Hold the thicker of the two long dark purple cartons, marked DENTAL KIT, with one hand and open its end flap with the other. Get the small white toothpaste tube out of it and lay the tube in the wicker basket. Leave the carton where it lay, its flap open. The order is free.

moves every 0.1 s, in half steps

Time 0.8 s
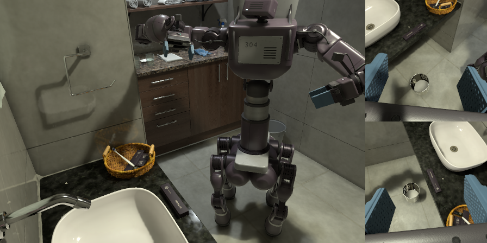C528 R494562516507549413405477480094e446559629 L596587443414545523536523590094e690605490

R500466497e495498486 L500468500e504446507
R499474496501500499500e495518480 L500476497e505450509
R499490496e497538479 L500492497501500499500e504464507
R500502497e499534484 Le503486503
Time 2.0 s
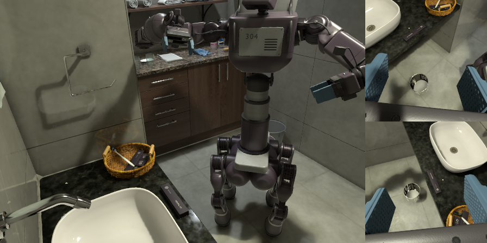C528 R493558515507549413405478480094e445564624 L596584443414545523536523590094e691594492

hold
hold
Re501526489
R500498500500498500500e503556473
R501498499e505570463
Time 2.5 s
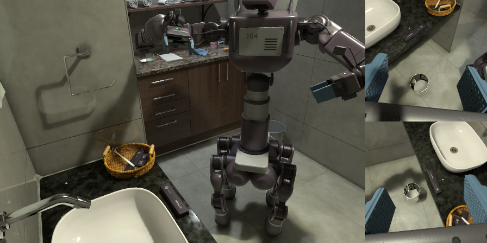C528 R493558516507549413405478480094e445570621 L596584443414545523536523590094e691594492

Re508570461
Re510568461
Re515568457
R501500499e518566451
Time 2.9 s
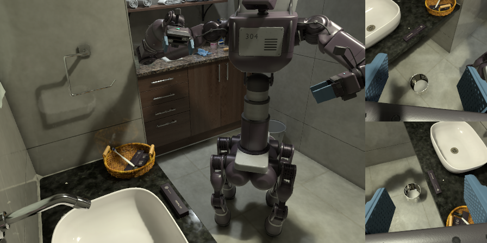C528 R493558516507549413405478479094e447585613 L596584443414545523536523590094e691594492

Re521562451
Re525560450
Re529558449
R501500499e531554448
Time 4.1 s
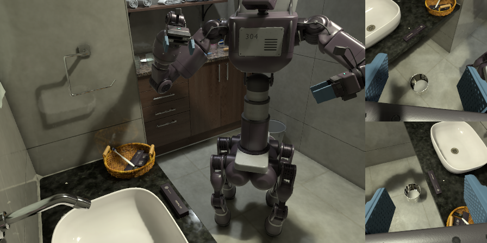C528 R493558515507549413405478480094e465614583 L596584443414545523536523590094e691594491

hold
hold
R496522490503498500476e491500532 L490508501501500499468
R492548480506496500500e493510549 L479518503500500497500
R486572470507496499500 L467530506502500496500
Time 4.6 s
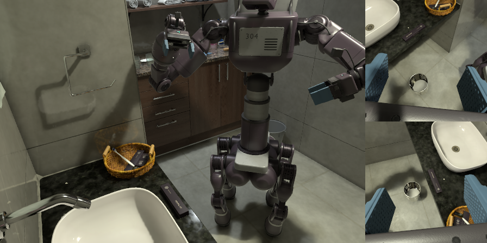C528 R492563513508551414405478478094e464614589 L594586443414546523537522590094e690595491

R486586461509496498500 L462538505503502494500
R487594455509494498500 L456544505503502494500
R484594458509494498500 L452546506502502493500
R484596458510494496500e532534520 L449546506503502492500
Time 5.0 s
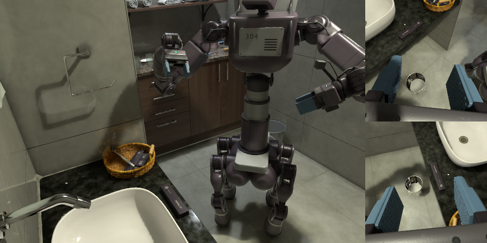C528 R489583504513557419405482473070e470623596 L584595444417549526539518590062e683598490

R485596457511494498500e529530511 L449546506503500492500
R485596457510496499500e527526508 L450548508502500493500
R484596458509496498500e521522505 L450548508502502493500
R484596458509494498500e518518499 L449546506503502494500
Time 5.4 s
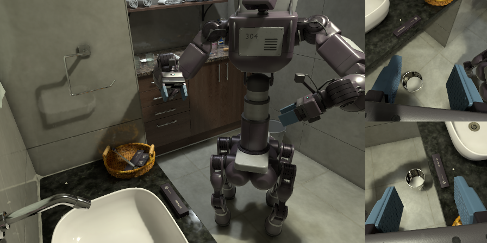C528 R485604495517562424406486468070e476629598 L573605446420553528541514590062e674600488

R484596458510494499500e517514492 L449548506505502493500
R485594457510494499500e518510487 L452548506503502492500
R485594457511494498500e516508482 L450546508502500493500
R484594458510494496500 L450548508502500493500
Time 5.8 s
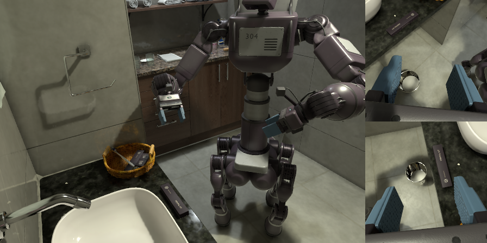C528 R482625485522568430408490462070e480631595 L562615447423557530543510590062e665602487

R484594458509496498500 L450550508503502492500
R485594457510496499500 L450548508503502492500
R485594457510494499500 L450546508502502493500
R485592454509494498500e516500453 L452546506502502493500
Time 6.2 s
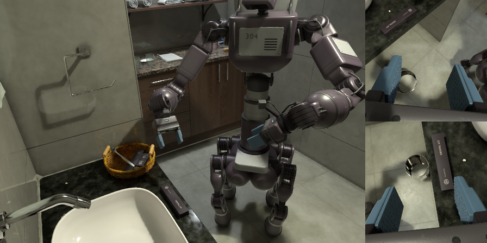C528 R478646475526572436409495458070e482631588 L551626449427560533545505589062e653604487

R485590451509496498500e520498441 L452546506503500494500
R489584443510496499500e519488432 L454542506503500494500
R492574440508496500500e519480423 L460538507502502493500
R494556446 L469528504
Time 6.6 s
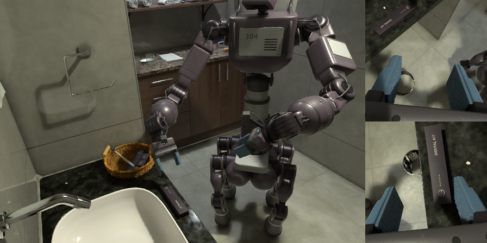C528 R475665463529576442411499455070e486629573 L541635451431563535546501589062e642604488

R496540460503498500500 L477520502500500497500
R498518480 L490512501
R499504493 L496504501501500499500
hold
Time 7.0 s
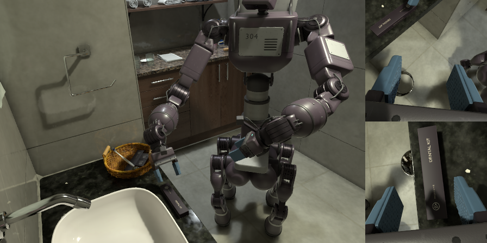C528 R475671458530577443411500454070e488626566 L538638451432564535546500589062e638604488

hold
R502514490500502500486 L501500499
R502530479
R506544471500502500500
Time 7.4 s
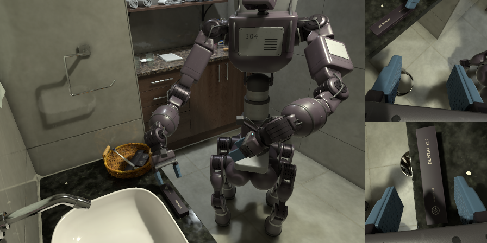C528 R475674456529577443411500454069e490626563 L538638451432564535546500589062e638604488

R506552465500504500500
R507554469
R507546475
R505536482
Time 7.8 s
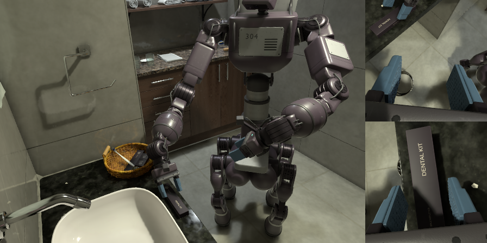C528 R477685449529576442410501456056e495620551 L538638451432564535546500589062e638604488

R503524489
R502512496
hold
hold
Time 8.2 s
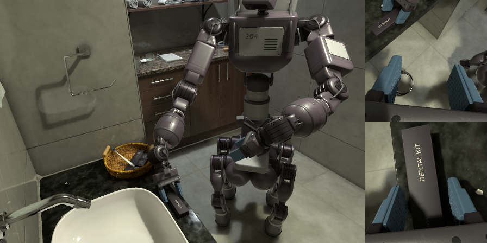C528 R477688448529576442410500456056e497617546 L538638451432564535546500589062e638604488

R500502500501500501495 L500500500500500500504
hold
hold
R501500501
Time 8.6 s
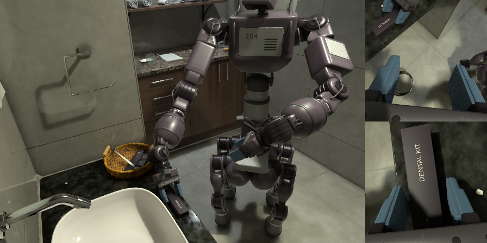C528 R477689448528577443410500456051e498616545 L538638451432564535546500589066e638604488

R501500501500500500495
R500500500
R499498499500500500495
hold
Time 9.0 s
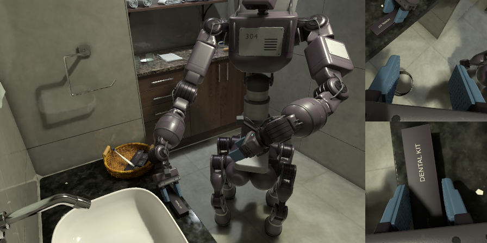C528 R478689448528577443410500456042e497617546 L538638451432564535546500589066e638604488

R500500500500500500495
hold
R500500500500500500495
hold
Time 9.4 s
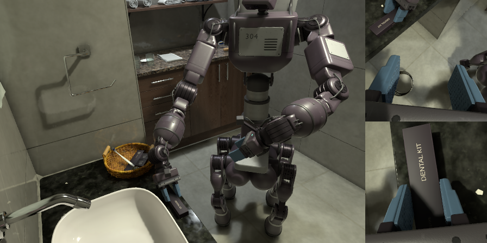C528 R478689448528577443410500456037e497617546 L538638451432564535546500589066e638604488

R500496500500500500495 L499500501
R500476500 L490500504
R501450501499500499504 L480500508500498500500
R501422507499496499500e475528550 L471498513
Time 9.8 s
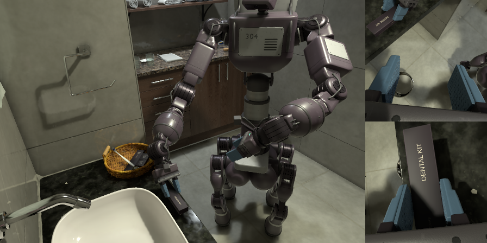C528 R478681448528577443410500456037e495620550 L535638452431564535545500589066e636604489

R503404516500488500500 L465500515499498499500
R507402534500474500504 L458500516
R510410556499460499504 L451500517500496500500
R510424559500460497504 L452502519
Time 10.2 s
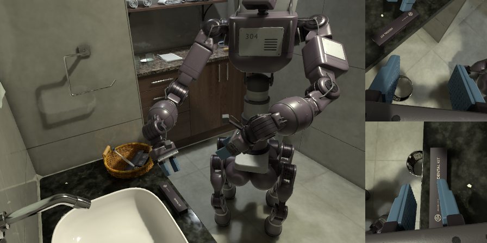C528 R479660457539577449422499438031e487623562 L525638456431564533543500590066e630603490

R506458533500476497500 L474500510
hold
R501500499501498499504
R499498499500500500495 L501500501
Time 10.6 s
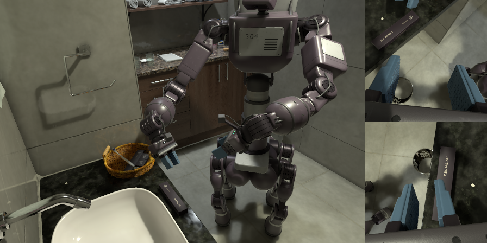C528 R480657459544577453426500433025e484622564 L523638457431564533543500590066e627603490

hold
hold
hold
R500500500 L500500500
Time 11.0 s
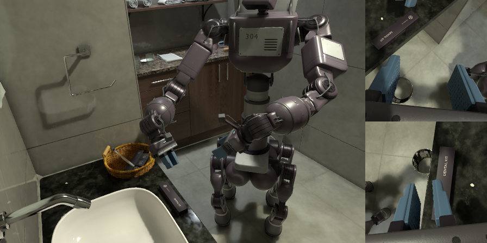C528 R479657459543576452426500433020e483622564 L523638457431564533543500590066e627603490

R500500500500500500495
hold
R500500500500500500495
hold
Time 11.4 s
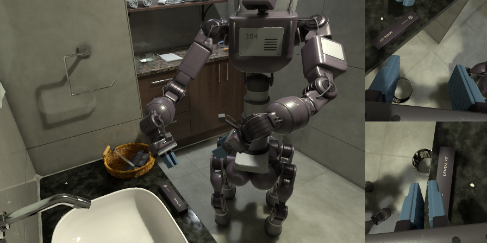C528 R480657459543576452426500433010e483622564 L523638457431564533543500590066e627603490

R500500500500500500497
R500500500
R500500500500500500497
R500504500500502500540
